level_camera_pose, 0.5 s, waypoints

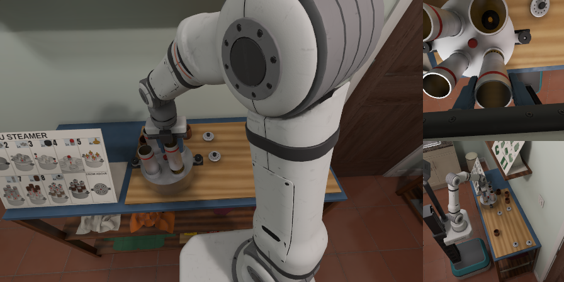R -128 510 397, 1 100 -1, 100 -1 6, 47. Base. Camera 753, 0 77 64, 100 0 0
R468628349501600499600499506047 B500500500

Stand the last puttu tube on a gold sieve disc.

R468629350500600500600500506034
